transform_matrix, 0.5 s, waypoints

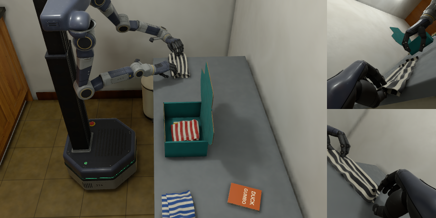R 493 2 844, 52 24 -82, 74 35 57, 33, tips 15 23 124, 21 71 125, 4 71 125, -13 71 122, -28 74 110. L 551 230 818, 36 -70 -62, -28 55 -79, 2, tips 15 -39 122, 21 -55 124, 4 -56 125, -13 -53 122, -28 -55 109. Base. Camera 399 -1558 2044, 3 72 -69, 100 -4 0
right matrix: -0.423 0.743 0.519 0.493 0.906 0.348 0.240 0.002 -0.003 0.572 -0.820 0.844; gripper: 0.033; thumb: 0.015 0.023 0.124; index: 0.021 0.071 0.125; middle: 0.004 0.071 0.125; ring: -0.013 0.071 0.122; little: -0.028 0.074 0.110
left matrix: -0.889 -0.281 0.362 0.551 -0.458 0.549 -0.700 0.230 -0.002 -0.787 -0.616 0.818; gripper: 0.002; thumb: 0.015 -0.039 0.122; index: 0.021 -0.055 0.124; middle: 0.004 -0.056 0.125; ring: -0.013 -0.053 0.122; little: -0.028 -0.055 0.109
base: 0.000 0.000 0.000

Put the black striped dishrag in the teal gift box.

right matrix: -0.423 0.743 0.519 0.493 0.906 0.349 0.239 0.003 -0.003 0.572 -0.820 0.844; index: 0.021 0.070 0.125; middle: 0.004 0.070 0.125; ring: -0.013 0.070 0.122
left matrix: -0.889 -0.280 0.361 0.550 -0.457 0.549 -0.699 0.232 -0.002 -0.787 -0.617 0.818; gripper: 0.000; thumb: 0.016 -0.042 0.122; index: 0.021 -0.053 0.124; middle: 0.004 -0.053 0.125; ring: -0.013 -0.050 0.122; little: -0.028 -0.052 0.109
